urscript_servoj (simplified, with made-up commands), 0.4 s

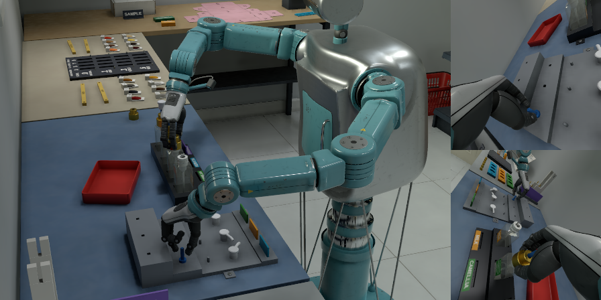R joints 107 30 -97 94 87 -51 15, 553 -37 133, 0 -1 -100, 61 79 0, 27, tips 14 26 124, 24 68 125, 6 68 125. L joints 89 53 -83 64 106 -55 -37, 630 363 59, 0 0 -100, -77 64 0, 7, tips 15 -31 124, 15 -63 125, 7 -43 74. Torso joints 260. Base. Camera 861 1461 839, -26 -86 -43, -96 29 0
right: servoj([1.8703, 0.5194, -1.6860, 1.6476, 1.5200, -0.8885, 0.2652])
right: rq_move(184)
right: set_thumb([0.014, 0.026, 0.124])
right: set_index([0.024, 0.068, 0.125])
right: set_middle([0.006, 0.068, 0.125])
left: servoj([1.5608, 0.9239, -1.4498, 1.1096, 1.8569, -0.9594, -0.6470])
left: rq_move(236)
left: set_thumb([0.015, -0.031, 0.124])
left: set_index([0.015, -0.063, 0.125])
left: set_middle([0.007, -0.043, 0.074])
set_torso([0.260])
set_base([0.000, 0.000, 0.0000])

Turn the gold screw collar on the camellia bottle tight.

right: servoj([1.9198, 0.3935, -1.7311, 1.7709, 1.0923, -1.2625, 1.3426])
right: rq_move(223)
right: set_thumb([0.018, 0.055, 0.114])
right: set_index([0.022, 0.053, 0.120])
right: set_middle([0.006, 0.054, 0.120])
left: servoj([1.5578, 0.9217, -1.4502, 1.1058, 1.8577, -0.9576, -0.6499])
left: rq_move(235)
left: set_middle([0.007, -0.043, 0.075])
set_torso([0.261])
